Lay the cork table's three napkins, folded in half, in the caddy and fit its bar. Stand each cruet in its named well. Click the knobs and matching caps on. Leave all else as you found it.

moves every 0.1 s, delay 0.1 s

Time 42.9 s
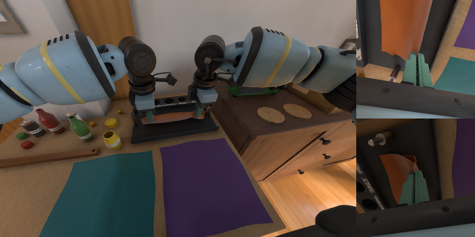C543 R520574341498599511520511403002e591525304 L476574332499599511519511402002e416527279 E489543

R498479511507500501500 L497480511507500502500e501485497
R497480513507500501500 L497480512507500501500e501487497
R497480514507500501500 L497480513507500501500
R498481514507500501500e497489498 L497481515507500501500
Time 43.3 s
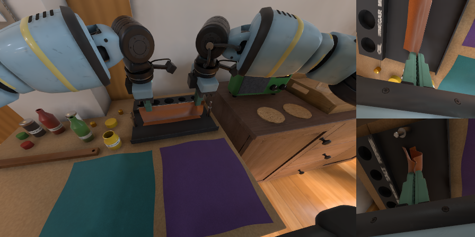C543 R519565346496598521520521404002e591520303 L475564337496598521519521404002e417521278 E489543

R498480516507500501500 L497481515506500502500
R497483517506500501500 L497482516506500502500
R496485518506500501500 L497485518506500501500
R496486519506500501500 L496487520506500501500
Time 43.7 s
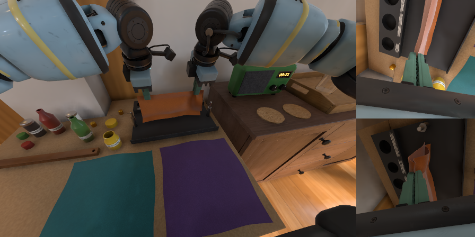C543 R517557353494595530519530407002e589517303 L473557344495595529518530406002e419517277 E489543

R496488520506500501500 L495488521506500501500
R496492522507500502500 L495491522507500501500
R495495524507500502500 L495495523507500502500
R495497524506500501500 L495497524506499502500
